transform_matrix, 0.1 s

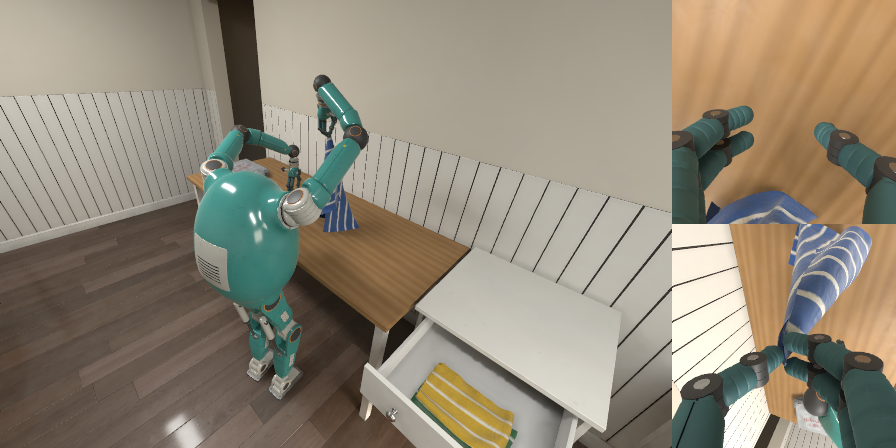R 489 -13 1340, 42 11 -90, -90 20 -39, 0, tips 0 -9 144, 12 8 146, -12 7 145. L 544 258 947, 2 -1 -100, 99 16 1, 49, tips 0 34 145, 12 -32 147, -12 -33 147. Base. Camera -637 -774 1666, 73 45 -52, 55 -83 5
right matrix: -0.136 -0.897 0.421 0.489 -0.974 0.200 0.110 -0.013 -0.183 -0.395 -0.900 1.340; gripper: 0.000; thumb: 0.000 -0.009 0.144; index: 0.012 0.008 0.146; middle: -0.012 0.007 0.145
left matrix: -0.160 0.987 0.016 0.544 0.987 0.160 -0.005 0.258 -0.008 0.015 -1.000 0.947; gripper: 0.049; thumb: 0.000 0.034 0.145; index: 0.012 -0.032 0.147; middle: -0.012 -0.033 0.147
base: 0.000 0.000 0.000

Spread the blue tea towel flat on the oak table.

right matrix: -0.126 -0.891 0.435 0.487 -0.974 0.195 0.116 -0.001 -0.188 -0.409 -0.893 1.352; thumb: 0.000 -0.002 0.141; index: 0.012 0.002 0.144; middle: -0.012 0.001 0.143
left matrix: -0.241 0.970 0.016 0.546 0.970 0.241 -0.013 0.258 -0.016 0.013 -1.000 0.944; middle: -0.012 -0.034 0.147
